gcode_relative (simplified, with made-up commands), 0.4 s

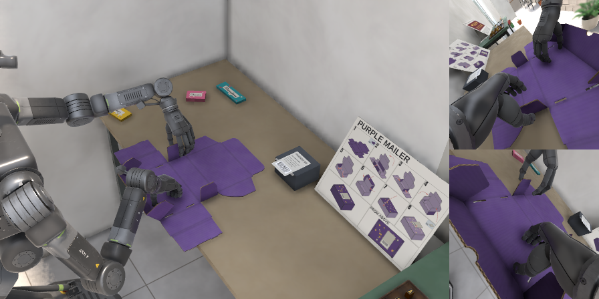R 447 -57 797, 1 1 -100, 91 42 1, 57, tips 15 11 124, 21 82 125, 4 83 125, -12 84 122, -28 85 109. L 588 99 846, -8 -9 -99, -8 99 -9, 58, tips 15 -10 124, 21 -83 126, 4 -83 125, -12 -83 122, -27 -86 109. Base. Camera -50 -1238 2166, 40 63 -67, 84 -54 0

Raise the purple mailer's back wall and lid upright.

T1 G91 G1 X0.3 Y-0.3 Z-0.2 A0.0 B0.0 C0.0 S60.7
T1 M100 (index) 1.2 0.1 -0.1
T1 M100 (middle) 0.0 -0.9 0.8
T2 G91 G1 X-3.3 Y12.4 Z-0.2 A6.2 B3.1 C-5.6 S57.6
